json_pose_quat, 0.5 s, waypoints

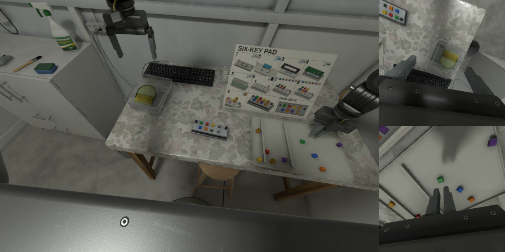R 481 -482 88, 0 0 -100, -43 -90 0, 9. L 588 235 325, 0 0 -100, 0 100 0, 110. Base. Camera 121 7 603, 56 5 -83, 10 -100 0
{"right": {"position": [0.481, -0.482, 0.088], "rotation": [0.001, -0.976, 0.219, 0.002], "gripper": 0.009}, "left": {"position": [0.588, 0.235, 0.325], "rotation": [0.000, 0.000, -1.000, 0.000], "gripper": 0.110}, "base": [0.000, 0.000, 0.000]}

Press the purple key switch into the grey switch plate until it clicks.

{"right": {"position": [0.480, -0.629, 0.071], "rotation": [-0.002, -0.964, 0.264, 0.001], "gripper": 0.010}}
